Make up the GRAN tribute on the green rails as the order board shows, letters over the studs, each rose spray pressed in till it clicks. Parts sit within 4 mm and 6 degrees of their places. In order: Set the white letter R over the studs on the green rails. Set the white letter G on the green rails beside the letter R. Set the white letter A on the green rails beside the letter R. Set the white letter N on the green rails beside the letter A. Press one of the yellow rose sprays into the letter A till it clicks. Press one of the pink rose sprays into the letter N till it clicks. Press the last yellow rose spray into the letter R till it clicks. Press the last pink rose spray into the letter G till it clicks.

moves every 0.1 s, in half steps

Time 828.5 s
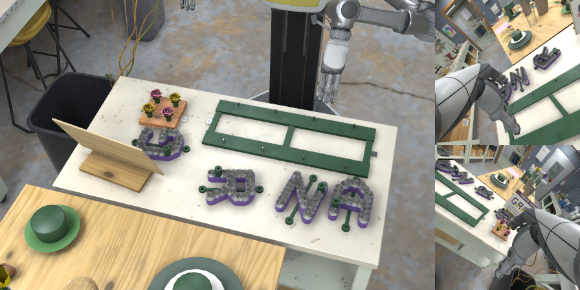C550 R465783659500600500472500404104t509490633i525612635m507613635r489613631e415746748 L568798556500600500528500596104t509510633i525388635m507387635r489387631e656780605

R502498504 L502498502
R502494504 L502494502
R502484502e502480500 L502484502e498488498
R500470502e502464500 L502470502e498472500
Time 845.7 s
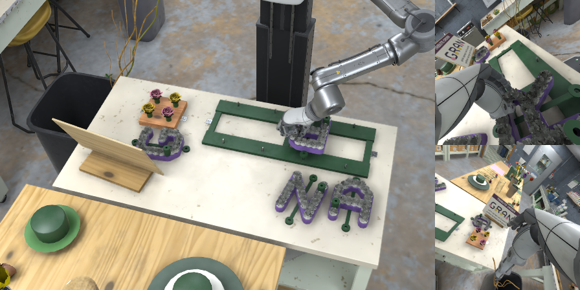C550 R436750642500600500461500408104t509490633i525612635m507613635r489613631e398714737 L546851553504600504596497472026t515470634i526429635m507428635r489453560e640766577

L500514504t503471489
L500516502t503471489
L502516502t503471489
L502516502t503471489e492506496
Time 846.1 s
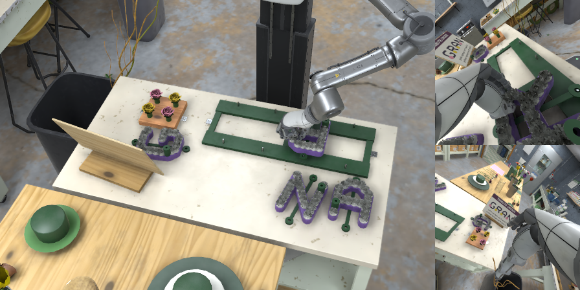C550 R436750642500600500461500408104t509490633i525612635m507613635r489613631e398714737 L546855553504600504596497472026t515470634i526429635m507428635r489453560e639768577

L502514502t503471489e492504496
L500508502t503471489
Lt503471489
Lt503471489
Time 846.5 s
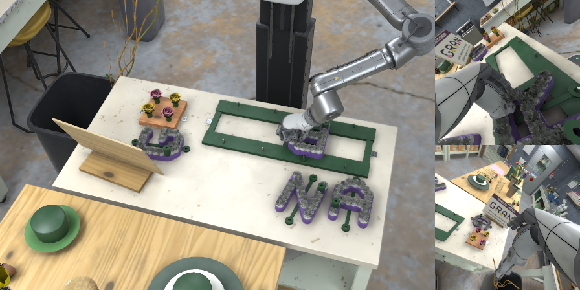C550 R436750642500600500461500408104t509490633i525612635m507613635r489613631e398714737 L546857553504600504596497472026t515470634i526429635m507428635r489453560e638769577

Lt503471489
Lt503473491i498513496m499511496
Lt501488497i499506499m499505499
L502496502t500501500i500499500m500501500
Lm500499500
Li500499500
L500496502t500499500i500499500m500499500
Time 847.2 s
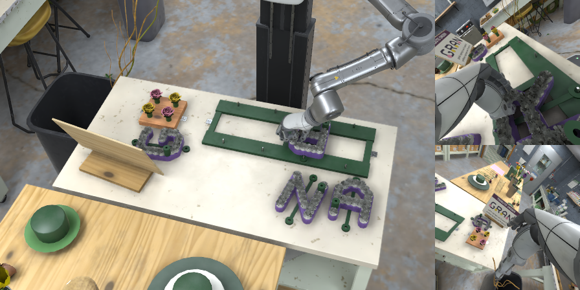C550 R436750642500600500461500408104t509490633i525612635m507613635r489613631e398714737 L546857553504600504596497472030t515473634i526427635m507427635r489453560e638769577

L500494502t500501500i500498500m500498500
L500484502t499505500i500495500m500494500r500501502
L500472502t499508499i500493500m500492500r500502505
L488458500t499506500m500495500r500501506
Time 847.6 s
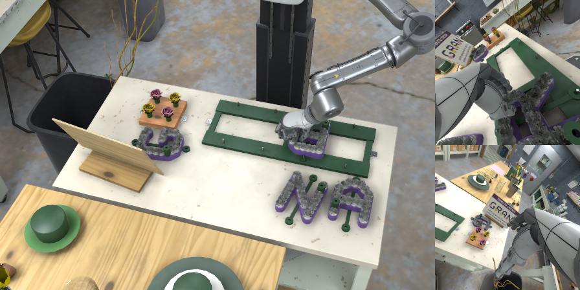C550 R436750642500600500461500408104t509490633i525612635m507613635r489613631e398714737 L546854553504600504596497472040t514477634i526422635m507421635r489454563e639767577

L468450501500498502500r500501506
L434458502502498506500t500500501r500501505
L400472501502498508500t500499500r500502504
L378486501500498510500r500501503e417526464
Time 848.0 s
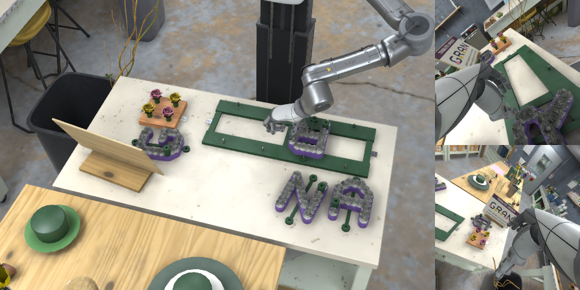C550 R436750642500600500461500408104t509490633i525612635m507613635r489613631e398714737 L533846553501600505596500473045t514480634i526419635m507419635r489456570e632767573

L370494501500496512500e409530466
L368498501500496512500e403532470
L368500501500496512500
L368498501498498512500
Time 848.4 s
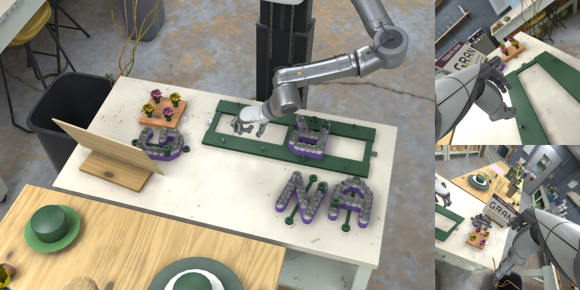C550 R436750642500600500461500408104t509490633i525612635m507613635r489613631e398714737 L505845552494600506597508476044t514479634i526419635m507419635r489456571e612773567

L370500501498498512500
L370498501498496512500
L368500501500496512500e386524501
L370500501498496512500e384520507
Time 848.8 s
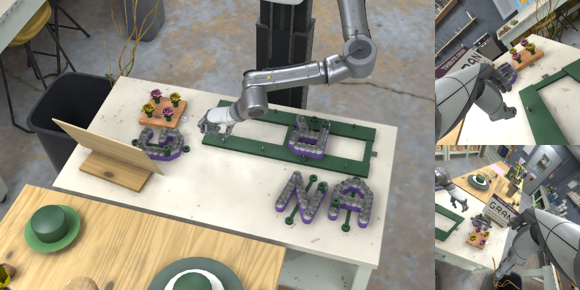C550 R436750642500600500461500408104t509490633i525612635m507613635r489613631e398714737 L477845552486599506596515478044t514479634i526419635m507419635r489456571e590779565

L372500499498496512500e382520515
L386504501498496512500e390522521
L400506501498498510500
L426512500498498508500
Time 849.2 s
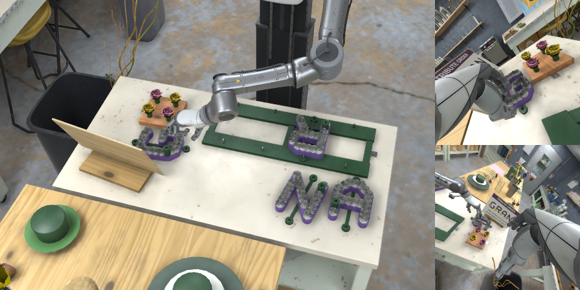C550 R435750642500600500461500408104t509490633i525612635m507613635r489613631e398714737 L451846552479598506595522479044t514479634i526419635m507419635r489456571e567783569

L454518499498498506500
L478514501
hold
hold
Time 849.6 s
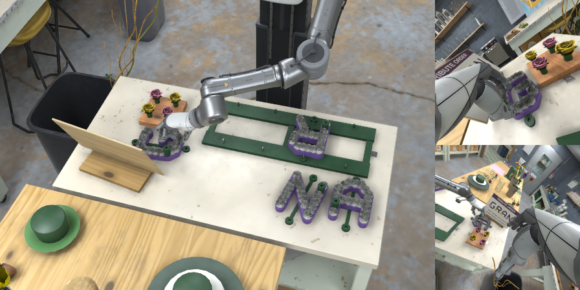C550 R436750642500600500461500408104t509490633i525612635m507613635r489613631e398713737 L444849552477597506595524480044t514479634i526419635m507419635r489456571e559785572

hold
hold
hold
hold
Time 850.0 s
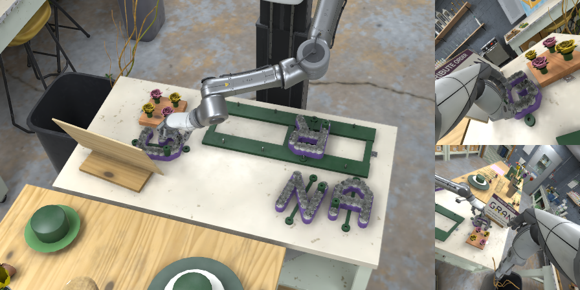C550 R436750642500600500461500408104t509490633i525612635m507613635r489613631e398714737 L444849552477597505595524480044t514479634i526419635m507419635r489456571e560786572

L504498500
hold
hold
L504512504
